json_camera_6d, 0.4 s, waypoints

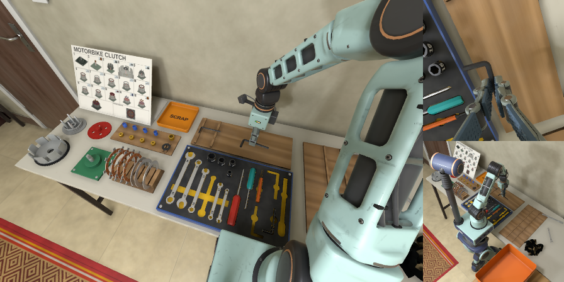R 168 -3 740, 0 60 80, 42 -72 55, 8. Base. Camera 679, 0 -61 -80
{"arm": {"position": [0.168, -0.003, 0.740], "rotation": [-0.907, -0.336, 0.252, 0.420, -0.723, 0.548], "gripper": 0.008}, "base": [0.000, 0.000, 0.000]}

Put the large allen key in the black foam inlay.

{"arm": {"position": [0.190, 0.030, 0.714], "rotation": [-0.601, -0.634, 0.486, 0.799, -0.479, 0.364], "gripper": 0.000}, "base": [0.000, 0.000, 0.000]}
